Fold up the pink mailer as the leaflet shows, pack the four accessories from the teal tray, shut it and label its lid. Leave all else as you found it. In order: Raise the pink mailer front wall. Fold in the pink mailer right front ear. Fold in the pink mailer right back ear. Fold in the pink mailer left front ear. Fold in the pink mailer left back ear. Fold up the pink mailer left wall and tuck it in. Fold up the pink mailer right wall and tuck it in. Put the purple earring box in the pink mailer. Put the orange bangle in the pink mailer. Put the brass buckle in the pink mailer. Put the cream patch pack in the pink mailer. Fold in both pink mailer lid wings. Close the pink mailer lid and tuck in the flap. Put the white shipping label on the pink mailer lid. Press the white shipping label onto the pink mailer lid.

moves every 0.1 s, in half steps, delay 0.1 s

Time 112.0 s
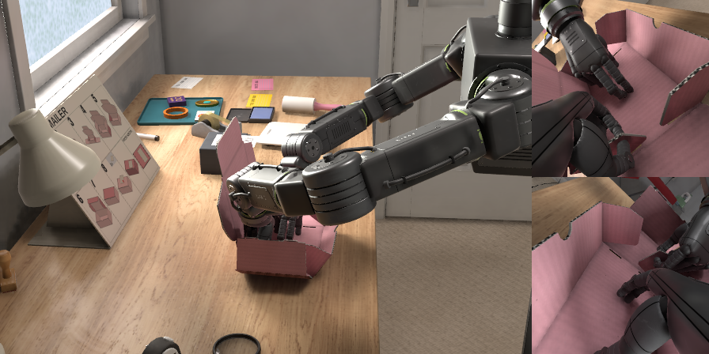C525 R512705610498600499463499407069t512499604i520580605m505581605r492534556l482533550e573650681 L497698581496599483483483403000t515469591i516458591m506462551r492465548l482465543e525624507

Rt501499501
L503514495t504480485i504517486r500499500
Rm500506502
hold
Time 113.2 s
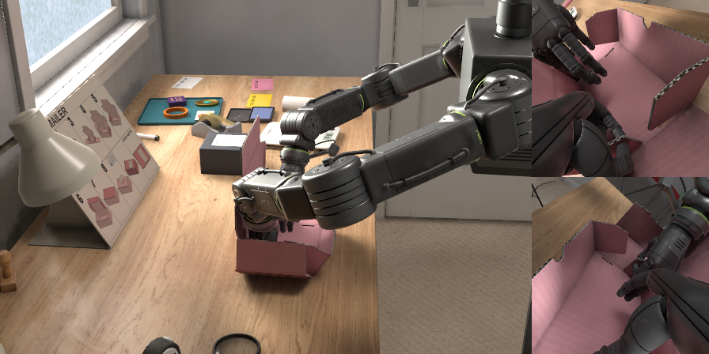C525 R513693613501600504463504407071t513498605i520580605m505584606r492534556l482533550e572644684 L499700581496598483483483403000t513471591i516459590m505461551r492463546l482465542e526625506

R542450590484494506500t500501500
R544474590481494506500 Li504515489
R537486575482496505500
R523494548
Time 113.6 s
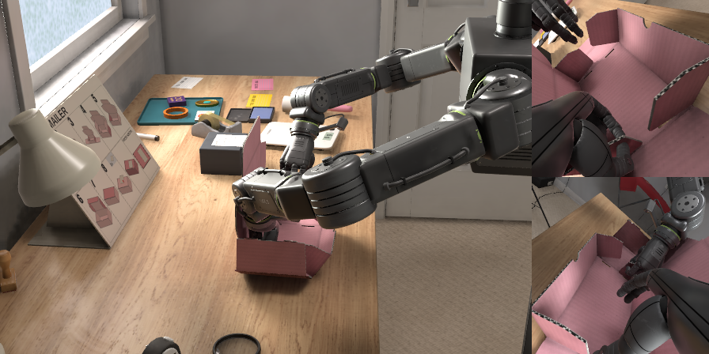C525 R518682625499600498465498406069t513499605i520580605m505580605r492534556l482533550e582638696 L499700581496598483483482403000t513471591i516459591m505461551r492463546l482465542e526625506

R511498522
hold
hold
hold
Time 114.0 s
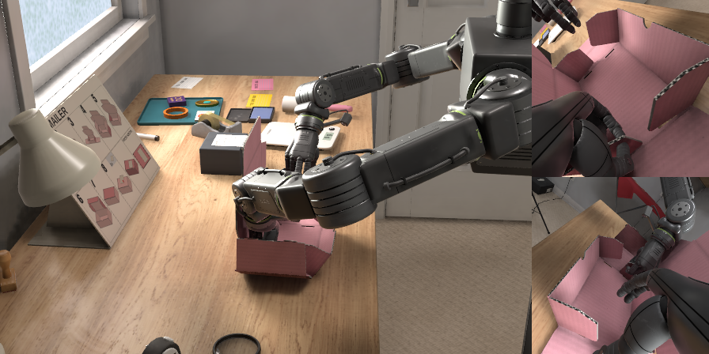C525 R521681631497600493466493406069t513499605i520580605m505580605r492534556l482533550e588636700 L499700581497598483483482403000t513471591i516459591m505461552r492463546l482465542e526625506

hold
hold
R501500498 Lt505478484i503514489
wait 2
Rt503502501i500503500
Rt525516500i501513497m500508500r500499505l501500501
